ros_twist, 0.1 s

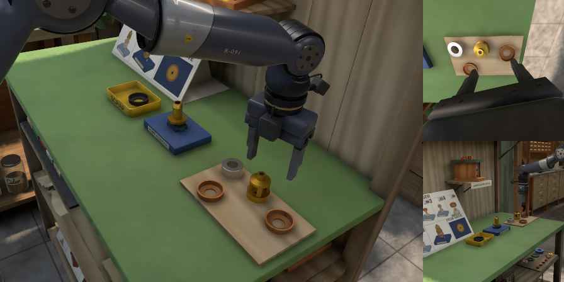R 590 -269 994, 2 1 -100, 3 -100 -1, 75. Base. Camera 63 -524 1436, 65 49 -58, 64 -77 7

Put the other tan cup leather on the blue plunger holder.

twist: {linear: {x: -0.046, y: -0.186, z: -0.035}, angular: {x: 0.01, y: 0.11, z: -0.03}}
gripper: {position: 0.075}
cmd_vel: {linear: {x: 0.000, y: 0.000}, angular: {z: 0.00}}
